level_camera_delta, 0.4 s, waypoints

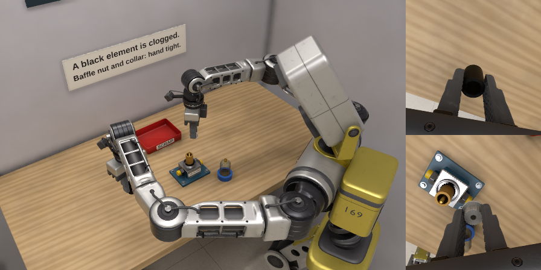R -27 894 1067, 0 100 0, 10 0 100, 21. L -214 910 835, 0 100 0, 69 0 73, 25. Base. Camera 1047, 0 65 76, 100 -1 0

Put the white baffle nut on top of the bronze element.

R487504456500475500492 L500500500500500500494 B500500500
